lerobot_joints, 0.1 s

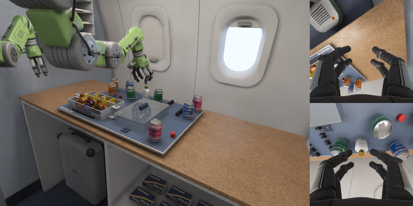R joints -18 27 41 39 138 108 76, 689 -34 160, 33 -2 -94, 7 100 0, 41, tips 18 -29 147, 18 28 147, -18 28 147, -18 -28 146. L joints 48 -31 88 61 127 153 -48, 363 445 171, 15 -9 -98, 50 86 0, 51, tips 18 33 147, 18 -33 147, -18 -32 147, -18 33 147. Torso joints 752. Base. Camera -151 -629 435, 79 48 -38, 54 -84 5
{"right_j1.pos": -17.9, "right_j2.pos": 27.2, "right_j3.pos": 41.3, "right_j4.pos": 39.1, "right_j5.pos": 138.1, "right_j6.pos": 108.4, "right_j7.pos": 75.8, "right_grip.pos": 33, "right_thumb_x.pos": 18.2, "right_thumb_y.pos": -28.8, "right_thumb_z.pos": 146.6, "right_index_x.pos": 18.4, "right_index_y.pos": 28.4, "right_index_z.pos": 146.7, "right_middle_x.pos": -18.4, "right_middle_y.pos": 28.3, "right_middle_z.pos": 146.6, "right_ring_x.pos": -18.4, "right_ring_y.pos": -28.2, "right_ring_z.pos": 146.4, "left_j1.pos": 47.9, "left_j2.pos": -31.1, "left_j3.pos": 87.9, "left_j4.pos": 60.6, "left_j5.pos": 126.8, "left_j6.pos": 152.8, "left_j7.pos": -47.6, "left_grip.pos": 40, "left_thumb_x.pos": 18.2, "left_thumb_y.pos": 33.3, "left_thumb_z.pos": 146.7, "left_index_x.pos": 18.4, "left_index_y.pos": -33.2, "left_index_z.pos": 146.6, "left_middle_x.pos": -18.4, "left_middle_y.pos": -32.4, "left_middle_z.pos": 146.6, "left_ring_x.pos": -18.4, "left_ring_y.pos": 33.2, "left_ring_z.pos": 146.7, "t1.pos": 752.1, "forward.pos": 0.0, "left.pos": 0.0, "turn_left.pos": 0.0}

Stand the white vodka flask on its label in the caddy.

{"right_j1.pos": -17.3, "right_j2.pos": 34.4, "right_j3.pos": 35.3, "right_j4.pos": 35.2, "right_j5.pos": 139.1, "right_j6.pos": 104.4, "right_j7.pos": 80.0, "right_grip.pos": 33, "right_thumb_x.pos": 18.1, "right_thumb_y.pos": -28.6, "right_thumb_z.pos": 146.6, "right_index_x.pos": 18.4, "right_index_y.pos": 28.9, "right_index_z.pos": 146.6, "right_middle_x.pos": -18.4, "right_middle_y.pos": 28.4, "right_middle_z.pos": 146.5, "right_ring_x.pos": -18.4, "right_ring_y.pos": -27.9, "right_ring_z.pos": 146.3, "left_j1.pos": 48.0, "left_j2.pos": -31.2, "left_j3.pos": 88.0, "left_j4.pos": 60.5, "left_j5.pos": 126.7, "left_j6.pos": 152.8, "left_j7.pos": -47.7, "left_grip.pos": 40, "left_thumb_x.pos": 18.2, "left_thumb_y.pos": 33.1, "left_thumb_z.pos": 146.7, "left_index_x.pos": 18.4, "left_index_y.pos": -33.3, "left_index_z.pos": 146.5, "left_middle_x.pos": -18.4, "left_middle_y.pos": -32.7, "left_middle_z.pos": 146.7, "left_ring_x.pos": -18.4, "left_ring_y.pos": 33.3, "left_ring_z.pos": 146.6, "t1.pos": 752.1, "forward.pos": 0.2, "left.pos": 0.0, "turn_left.pos": 0.0}
